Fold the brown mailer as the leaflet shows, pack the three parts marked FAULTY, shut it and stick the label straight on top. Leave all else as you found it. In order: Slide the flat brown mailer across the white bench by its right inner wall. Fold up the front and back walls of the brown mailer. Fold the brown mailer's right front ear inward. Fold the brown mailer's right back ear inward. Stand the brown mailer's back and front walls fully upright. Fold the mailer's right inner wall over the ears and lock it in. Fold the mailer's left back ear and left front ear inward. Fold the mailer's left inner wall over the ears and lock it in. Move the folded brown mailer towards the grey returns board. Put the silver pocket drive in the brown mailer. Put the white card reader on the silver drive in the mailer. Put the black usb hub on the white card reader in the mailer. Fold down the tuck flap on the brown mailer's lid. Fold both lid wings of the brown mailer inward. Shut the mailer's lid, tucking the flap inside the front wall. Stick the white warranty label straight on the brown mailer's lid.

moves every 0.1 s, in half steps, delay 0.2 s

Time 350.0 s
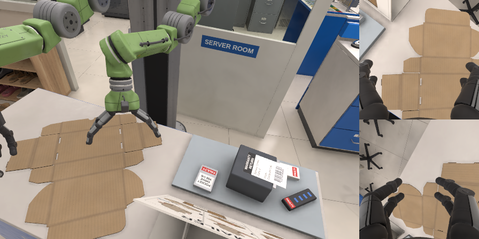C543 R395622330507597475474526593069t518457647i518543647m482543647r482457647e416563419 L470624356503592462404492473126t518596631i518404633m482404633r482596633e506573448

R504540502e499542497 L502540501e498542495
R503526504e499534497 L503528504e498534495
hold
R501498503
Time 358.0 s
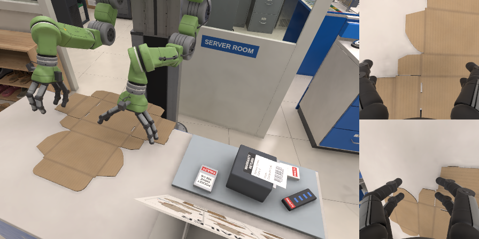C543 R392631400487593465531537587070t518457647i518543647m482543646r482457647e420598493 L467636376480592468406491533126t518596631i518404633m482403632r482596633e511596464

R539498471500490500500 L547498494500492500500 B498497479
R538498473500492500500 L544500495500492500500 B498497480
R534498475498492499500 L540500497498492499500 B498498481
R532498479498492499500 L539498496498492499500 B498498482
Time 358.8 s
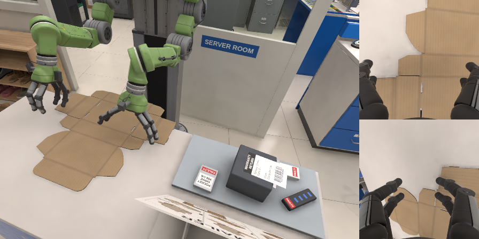C543 R392631400488593465531537588070t518457647i518543647m482543646r482457647e416597493 L467636376480592468406491533126t518596631i518404633m482403632r482596633e508597466

R517498489500496500500 L522500498500496500500 B499499490
R513498489500496500500 L517498498 B499499492
R511498492 L513500501 B499499494
R509498496 L509498500500498500500 B500499496
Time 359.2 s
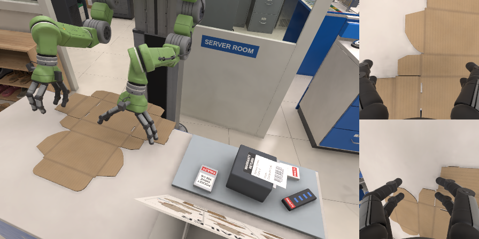C543 R392631400488593465531537588070t518457647i518543647m482543646r482457647e416597494 L466636376480592468406491533126t518596631i518404633m482403632r482596633e507597466

R504500500500498500500 L506498501
hold
hold
R502498501
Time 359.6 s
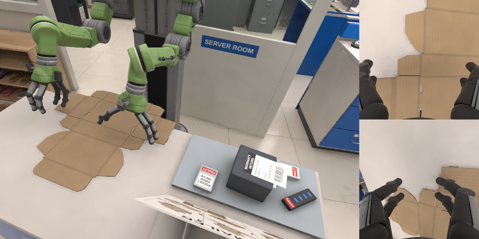C543 R392631400488593465531537588070t518457647i518543647m482543646r482457647e415597494 L467636376480592468406491533126t518596631i518404633m482403632r482596633e507597466

hold
hold
hold
R535500535497500501500 L460506510520502488500
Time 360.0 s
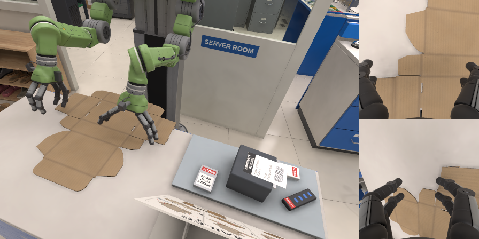C543 R392631400488593465531537588070t518457647i518543647m482543646r482457647e415597494 L467636376480592468406491533126t518596631i518404633m482403632r482596633e507597466

R570500571 L419514519540502477500
R586502589495500502500 L397512525549504470500
R586502589495500502500 L401514525548504472500
R589502588495500502500 L425522520537502479500
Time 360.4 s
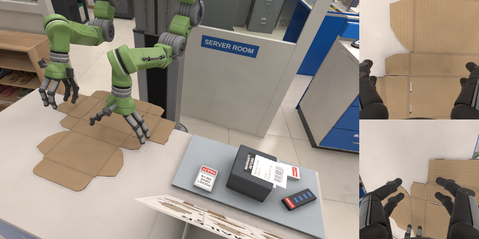C543 R406631413486591462530540586070t518457647i518543647m482543646r482457647e419599507 L451640380495600494406497534126t518596631i518404633m482403632r482596633e496590452

R589500588 L451532514524500486500
R589500588497502501500 L479538509511500492500
R590504586496502500500 L495536504
R588524576496500500500 L503524504
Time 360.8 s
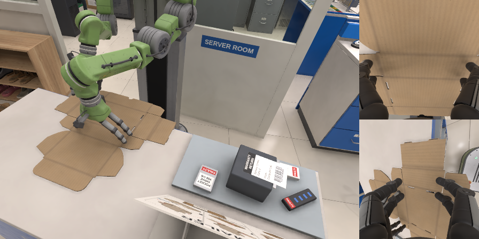C543 R421631429485590460530543585070t518457647i518543647m482543646r482457647e417599526 L442645383505599509406502534126t518596631i518404633m482403632r482596633e484583440

R578546557
R556564519500500500500 L504516502t500499501i500501501m500499499r500499501
R531566481 Lt500496503i500506504m500504503r500494504
R507538458 Lt500493504i500511507m500509505r500490506
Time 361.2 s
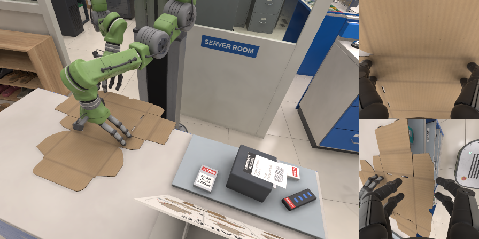C543 R436639440484589457530546584070t518457647i518543647m482543646r482457647e409600532 L442646383504600508406501534126t518597630i518403632m482403632r482596632e484584440

R491508454 Lt501492505i500514508m500511506r500488507
R490494469 Li500513508m500509505
Li500511507m500506504r500491506
Lt500494504i500508505m500503502r500494504
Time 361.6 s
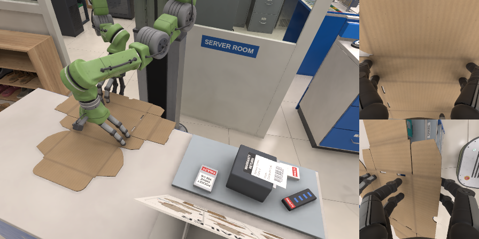C543 R436644432484589458531545584070t518457647i518543647m482544646r482457647e413602527 L442646383504600508406501534126t518596630i518404633m482408635r482594634e484584440

R500498500 Lt500496504i500506504m500501501r500496503
Rm500499500 Lt500497503i500505503r500497502
Li500504503m500499500r500498502
Lt501497502r500499501
R499500497 Li500503502m500499499
Ri500499500 Lt501498502i500503502m500498499r500499500
Lm500499499
hold
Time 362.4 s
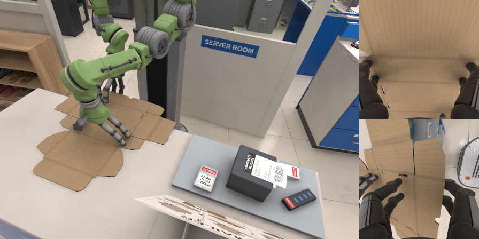C543 R436643432484589457530545584070t518457647i518543647m482543646r482457647e414602527 L442646383504600508406501534126t518597631i518403632m482406634r482595633e484584440

Lt500498501i500502501m500500499r500500501
R496484498 Lm500499499
R491452495497500501500 Lr500501500
R487426491495500502500 Lr500499500
R490416485495500502500 Lt501495503i500505503m500503502r500496502
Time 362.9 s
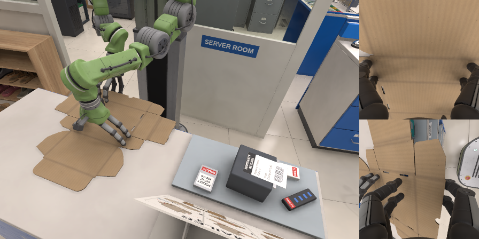C543 R435639432484589457530546583070t518457647i518544647m482544646r482457647e414601527 L442646383504600508406501534126t518597630i518404632m482405633r482596633e484584440

R491416479496500503500i500498500 Lt501494504i500507505m500505504r500494504
R489416474496500503500m500498501
R489420466495500502500
R486422458495500502500 Lt500494504i500509505m500506503r500493504
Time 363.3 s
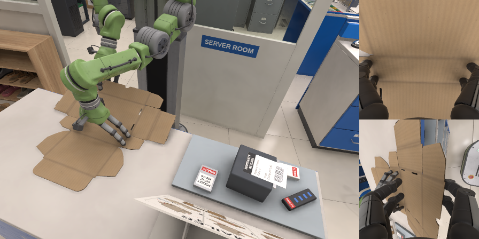C543 R433622428483587453530549582070t518457647i518543647m482544647r482457647e416598522 L442646383504600508406501534126t518597630i518403632m482406634r482595633e484584440

R483426452495500502500m500498500 Lt500493505i500510506m500507504r500492505
R482434446496500503500 Lm500507504r500492505
R479440438495500504500 Lt500494504i500508505m500505503r500493504
R478446433494500503500m500498499 Lt500495503i500506504m500502502r500495503
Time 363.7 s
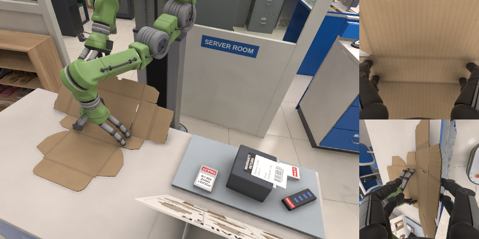C543 R430607419482585450529553580070t518457647i518543647m482543647r482457647e421595511 L442646383504600508406501533126t518596631i518404633m482408635r482594634e484584440

R475454429495500502500i500498500 Lt501496503i500505503m500501501r500497502
R473462425495500502500 Lt501497502i500503502m500499500r500498501
R472472423494500503500 Li500504503m500501500r500498502
R471480420492500502500 Lm500501500
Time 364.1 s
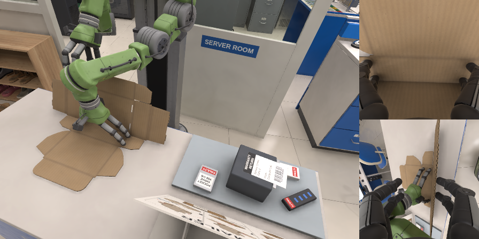C543 R424596402481583447528556578070t518457647i518543647m482543646r482457647e423591497 L442646383504600508406501533126t518597630i518404632m482406635r482595633e484584440

R476488436 Lt500496503i500506504m500502501r500496503
R488494468 Lt500495504i500508505m500504503r500494504
R498498492i500498500 Lt500494504
hold
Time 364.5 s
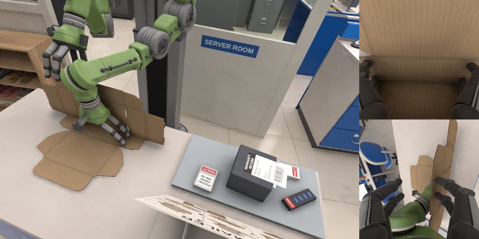C543 R420594392480581445528558576070t518457647i518543647m482543646r482457647e424589487 L442646382504600508406501533126t518597630i518404632m482407635r482595634e484584440

Lt501495503i500506504m500503501r500495503
R505502512 Lm500502501r500496503
R513506535502500501500 Lt501495504m500503502r500495503
R519510552503500499500
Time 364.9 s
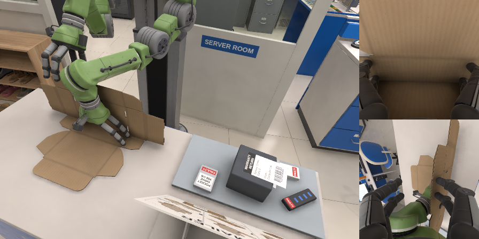C543 R420594392480581445528559576069t518457647i518543647m482543646r482457647e424589488 L442646383504600508406501533126t518596630i518404632m482407635r482595634e484584440

R522514556504500497500
R519518552505500498500m500500501 Lt500496503m500502501r500496502
R519522552m500501500e497504546 Li500504503m500501501r500498502
R519524552505500498500i500500501m500501500e494506549 Lt500497502i500503502m500499500r500499501
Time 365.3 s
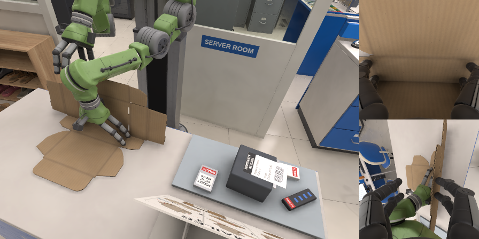C543 R425597404481582447528557577069t518457647i518542647m482542647r482457647e423591497 L442646383504600508406501533126t518596631i518404632m482407635r482594633e484584440

R520528550i500501500e493508546 Lt501498502
R520538550505500498500e489512549 Li500503502m500499500r500499501
R520550555505500498500 Lt501496503i500505503m500502501r500497502
R519560556505500498500
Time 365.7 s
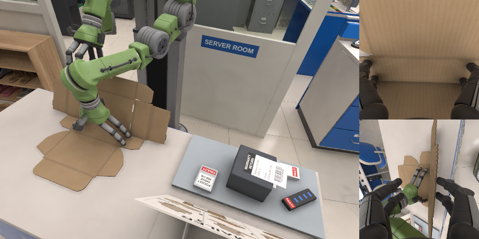C543 R428602414481584449528555579070t518457647i518543647m482543647r482457647e422593507 L442646383504600508406501533126t518597631i518403632m482405634r482595633e484584440

R520568555506500497500
R518574546506500497500 L504500505t500497502i500504502m500501500
R514580540508500498500 L508468507500502500500i500503502r500498501
R513584535 L515440510496502503500i500501501m500499499r500499500
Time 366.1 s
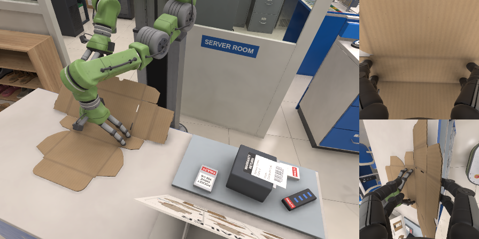C543 R433618426483586452529551581070t518457647i518543647m482543647r482457647e418597519 L442645383504600509406501534126t518595631i518406633m482407635r482594634e484584440

R511586529505500498500 L524426518493500505500t500501500i500497499m500496498r500503498
R515586522506500497500 L541446529491500504500t500502499i500497498
R517570511508500498500 L545478530492500502500
R510536503505500498500 L530498516
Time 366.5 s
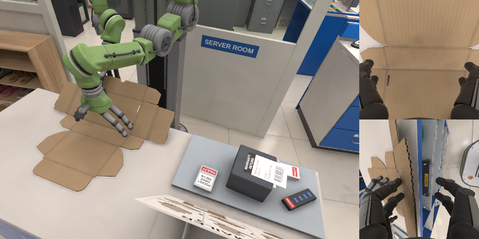C543 R435636431484589457530546583070t518457647i518543647m482543647r482457647e414601526 L448634387501600503406500534126t518596632i518404633m482403633r482596633e489583446

L511502504
hold
hold
R501498503
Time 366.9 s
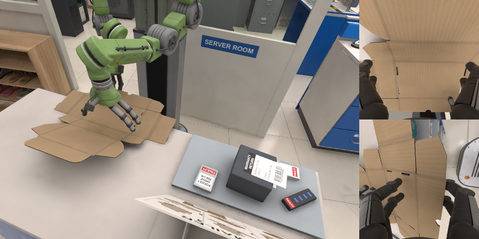C543 R436639431485590458530544584070t518457647i518543647m482543647r482457647e415601525 L450634388501600503406500534126t518596631i518404632m482403632r482596633e492584450

hold
R503500504 L506502506
R505508503 L523514513498500499500
R508516502503500499500 L538526519496500500500
